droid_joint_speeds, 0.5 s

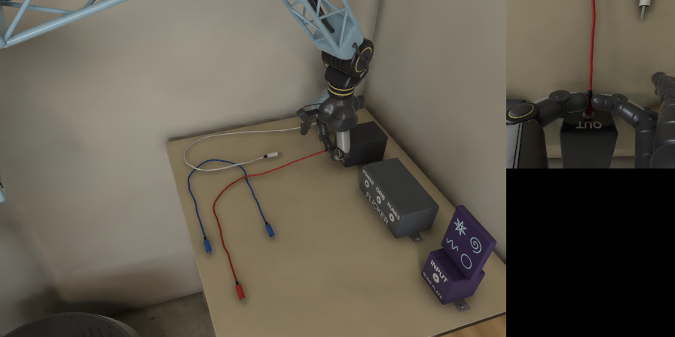R joints 16 69 24 75 -29 42 -63, 857 -21 38, 1 6 -100, 21 98 6, 3, tips 0 -15 157, 30 95 176, 0 11 159, -30 95 176. Torso joints 628. Base. Camera 258 -677 757, 37 65 -67, 86 -50 -1

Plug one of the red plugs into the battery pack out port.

[0.00, 0.01, 0.00, -0.02, 0.00, 0.01, -0.01, 1.00, 0.000, 0.000, 0.000, 0.000, 0.000, 0.000, 0.000, 0.000, 0.000, 0.000, 0.000, 0.000, 0.000, 0.000, 0.000, 0.000]
